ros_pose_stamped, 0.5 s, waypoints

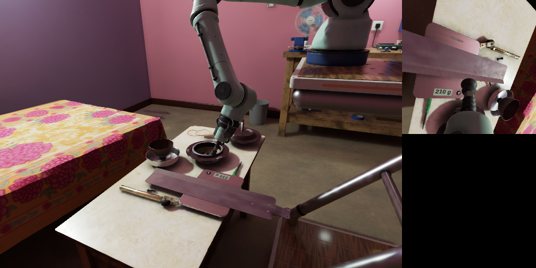R 569 223 165, 33 30 -89, 75 49 45, 40. Camera 320 824 525, 40 -82 -40, -91 -42 -3
pose: {position: {x: 0.5695, y: 0.2233, z: 0.1646}, orientation: {x: 0.454, y: 0.860, z: 0.218, w: 0.078}}
gripper: {position: 0.0400}

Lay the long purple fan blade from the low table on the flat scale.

pose: {position: {x: 0.5707, y: 0.2229, z: 0.1689}, orientation: {x: 0.452, y: 0.859, z: 0.227, w: 0.081}}
